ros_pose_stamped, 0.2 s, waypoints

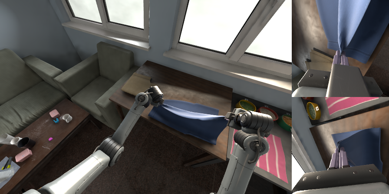R 627 -336 969, 54 -12 -83, -81 18 -55, 4. L 677 71 868, 38 -9 -92, -90 19 -39, 5. Base. Head 18 52. Camera 231 23 1504, 58 19 -79, 31 -95 0
right_pose: {position: {x: 0.6272, y: -0.3362, z: 0.9693}, orientation: {x: -0.601, y: 0.745, z: -0.225, w: 0.183}}
right_gripper: {position: 0.0037}
left_pose: {position: {x: 0.6773, y: 0.0714, z: 0.8679}, orientation: {x: -0.615, y: 0.763, z: -0.158, w: 0.125}}
left_gripper: {position: 0.0051}
base: {forward: 0.0000, left: 0.0000, turn_left: 0.000}
head: {pan: 0.315, tilt: 0.909}

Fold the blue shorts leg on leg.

right_pose: {position: {x: 0.6707, y: -0.3397, z: 0.9362}, orientation: {x: -0.601, y: 0.746, z: -0.223, w: 0.181}}
right_gripper: {position: 0.0000}
left_pose: {position: {x: 0.6924, y: 0.0711, z: 0.8551}, orientation: {x: -0.613, y: 0.760, z: -0.166, w: 0.135}}
left_gripper: {position: 0.0000}
base: {forward: -0.0001, left: 0.0001, turn_left: 0.000}
head: {pan: 0.300, tilt: 0.909}
